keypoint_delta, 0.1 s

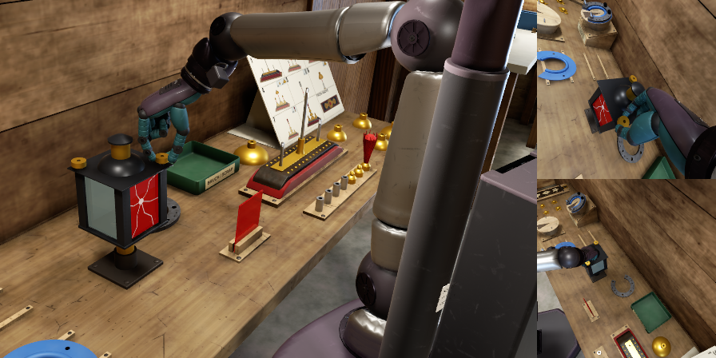R -152 429 888, -1 100 -1, -99 -1 -13, 9, tips 20 30 124, 16 63 126, 7 45 63, -10 43 56, -22 42 51. Camera 665, 4 46 89, 100 -8 0

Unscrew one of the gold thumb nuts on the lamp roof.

R499497502493499500511500502t492511497i502485495m500500500r500501500l501499500
